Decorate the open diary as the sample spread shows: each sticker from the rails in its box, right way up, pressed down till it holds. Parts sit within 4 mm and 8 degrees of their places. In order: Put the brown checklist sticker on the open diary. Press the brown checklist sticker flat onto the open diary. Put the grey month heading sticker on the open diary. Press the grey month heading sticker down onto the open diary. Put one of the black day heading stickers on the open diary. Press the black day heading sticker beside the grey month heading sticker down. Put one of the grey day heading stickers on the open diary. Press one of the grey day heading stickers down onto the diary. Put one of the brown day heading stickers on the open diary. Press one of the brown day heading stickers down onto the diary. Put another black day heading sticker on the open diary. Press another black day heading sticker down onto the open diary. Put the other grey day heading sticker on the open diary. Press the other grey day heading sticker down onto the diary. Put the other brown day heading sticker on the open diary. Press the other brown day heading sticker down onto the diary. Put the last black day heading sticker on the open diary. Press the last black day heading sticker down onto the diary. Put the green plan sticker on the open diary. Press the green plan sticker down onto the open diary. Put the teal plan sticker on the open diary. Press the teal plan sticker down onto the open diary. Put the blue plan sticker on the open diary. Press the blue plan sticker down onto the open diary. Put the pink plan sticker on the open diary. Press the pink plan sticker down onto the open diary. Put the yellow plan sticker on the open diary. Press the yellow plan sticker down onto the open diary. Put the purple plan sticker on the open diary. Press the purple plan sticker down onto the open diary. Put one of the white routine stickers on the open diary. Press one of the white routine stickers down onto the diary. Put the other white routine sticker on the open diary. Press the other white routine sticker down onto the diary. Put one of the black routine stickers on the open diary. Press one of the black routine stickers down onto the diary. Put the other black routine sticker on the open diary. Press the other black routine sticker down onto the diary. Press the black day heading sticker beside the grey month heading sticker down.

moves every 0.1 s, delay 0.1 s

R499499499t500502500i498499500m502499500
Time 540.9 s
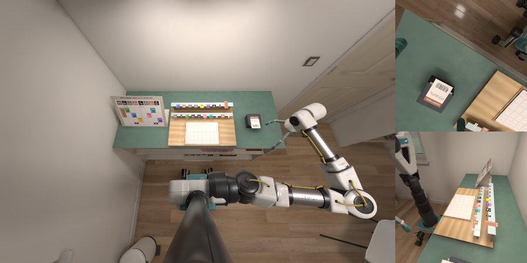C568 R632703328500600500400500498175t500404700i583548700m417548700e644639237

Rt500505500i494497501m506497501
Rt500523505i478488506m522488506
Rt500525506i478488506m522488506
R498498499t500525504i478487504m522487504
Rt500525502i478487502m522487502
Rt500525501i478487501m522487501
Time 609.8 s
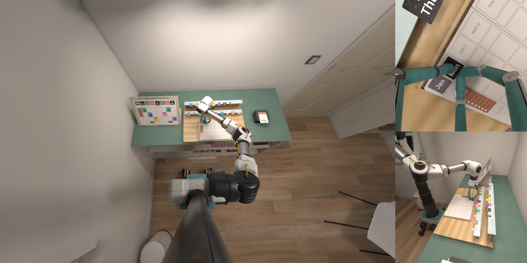C568 R519785392500599489507489401007t500481699i505502698m495502698e574703327

R486488499513500500500
R481491499519500501500
R479495499523501501500
R477498499524501501500
R477498499524501502500
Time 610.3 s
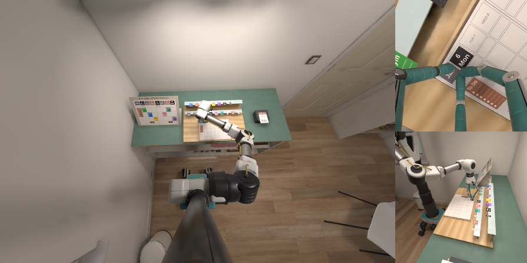C568 R513782393500600510506510401007t500481700i505502698m495502698e579706323

R477498499524500502500
R477499499524500502500
R477500499525500501500
R477500499525501501500
R476500500525500501500
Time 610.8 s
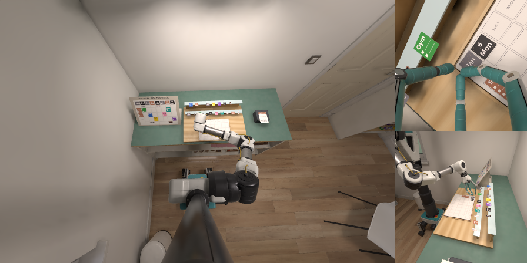C568 R504782395498591542505542409007t500481700i505502698m495502698e582713316

R477500500525500502500
R477501500525500502500
R477501500525501502500
R477502500525501501500
R476502501525500501500
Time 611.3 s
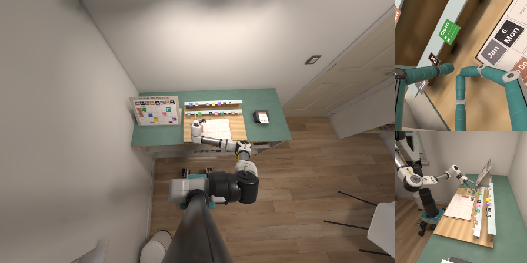C568 R495781398497571570503570429007t500481700i505502698m495502698e579721309

R477502501525500501500
R477502501525500502500
R477502501525500502500
R477502502524500501500
R477503502524500501500
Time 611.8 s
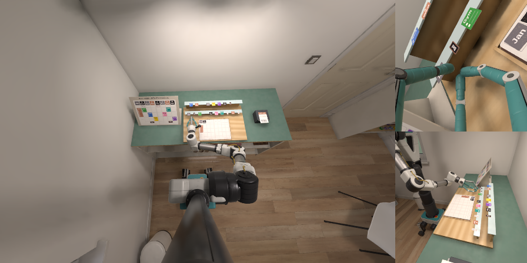C568 R486780400497543590501590457007t500481700i505502698m495502698e571728303

R479502502522500501500
R485501501516500501500
hold
hold
hold
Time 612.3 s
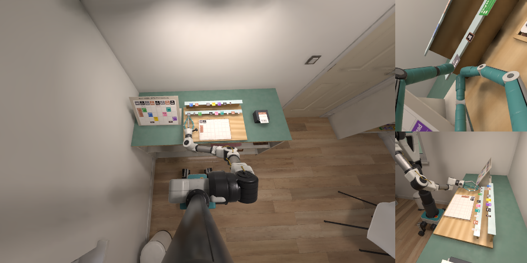C568 R480780402497521598500598479007t500481700i505502698m495502698e560731302

hold
R499500505
R499501510
R499500514
R499499513
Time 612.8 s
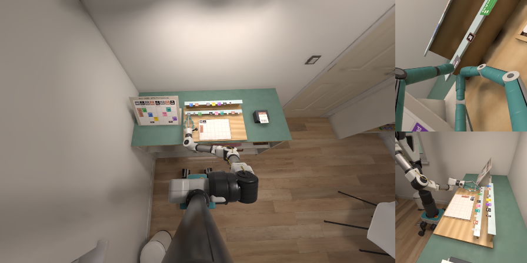C568 R480780404497521598500598479007t500481700i505502698m495502698e560731302

R499498509
R499497505
R499497502
hold
hold
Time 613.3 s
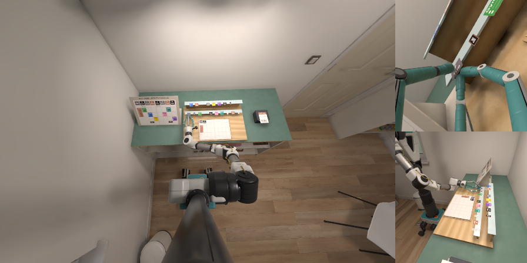C568 R480780407497521598500598479007t500481700i505502698m495502698e558730304

hold
Rt500503501
hold
Rt500504500
Rt500505499
Rt500506499
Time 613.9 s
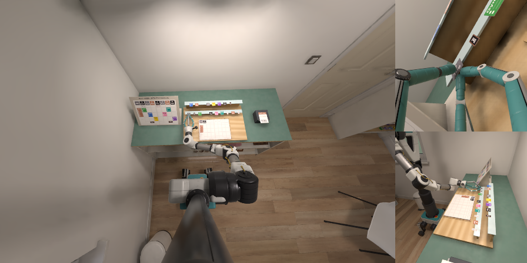C568 R480780407497521598500598479005t500485700i505502698m495502698e558730304

hold
Rt500505500
hold
Rt500506499
Rt500507498
hold
hold
Rt500505498
hold
Rt500504498
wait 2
R500498499t500505498
R500495499t500506498
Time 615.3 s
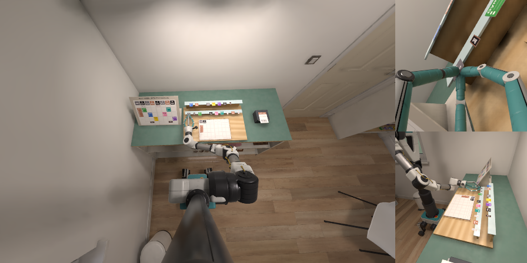C568 R480779407497521598500598479001t500490700i505502698m495502698e558730304

R500493499t500507498
R499490498499500500500
R499488494496500500500t500504499
R499486489492500500500t500502500
R500488483487500499500t500500501i497497499
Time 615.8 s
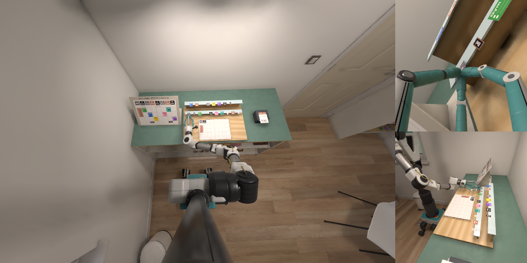C568 R480777407497522597500598478000t500493699i505504699m495504699e560730304

R501490480483500499500t500499500
R505492481481500499500t500498500i498498499e519497500
R512494484480500499500t500498499
R525497489479500499500t500499499
R536499494479500499500t500500499
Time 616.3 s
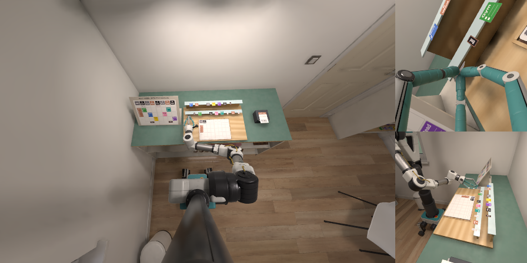C568 R482775400497543590501590457002t500490700i505502698m494502698e567729303

R544500498478500499500t500501500
R547500499477499499500
R547500500477499499500t500502500
R548500500477500499500t500502500
R548501500477500499500t500503500
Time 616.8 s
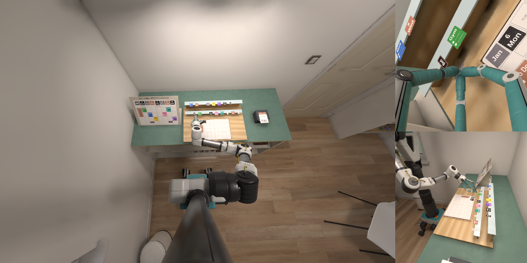C568 R499777397497569572502572431001t500490699i505502698m495502698e582723305

R548502500476500499500t500503501
R547501501477500499500
R546501501477500499500
R539501500480500499500t500501498
R531500500484500499500t500498499
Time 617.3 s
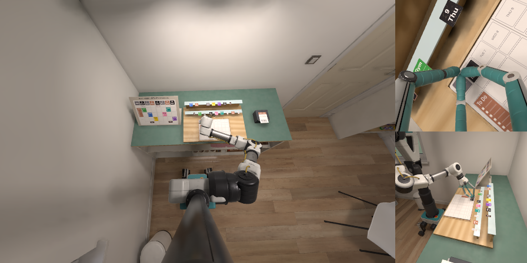C568 R519779396498588547503547412001t500492701i505503698m495503698e594713309

R518499500t500497499
R508499499t500499499
Rt500501499
Rt500502500
hold
